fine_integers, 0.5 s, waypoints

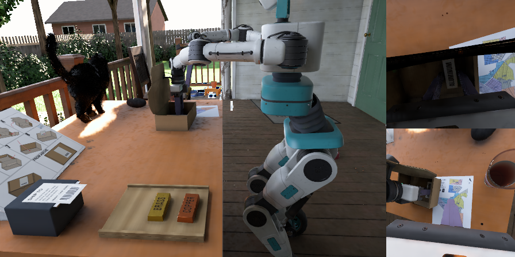R 534 -227 139, 11 36 -93, 10 -93 -34, 0. L 529 -51 15, 0 0 -100, 8 -100 0, 48. Base. Camera 127 1146 413, 25 -90 -35, -97 -25 -5
53384,-22697,13936,-27741,-1155,-1862,0,52867,-5105,1520,31385,1280,39,4756,0,0,0

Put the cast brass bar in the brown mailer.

53394,-22692,13941,-27740,-1157,-1868,29,52263,-2559,11518,31379,1551,-21,4757,-1,-5,-3
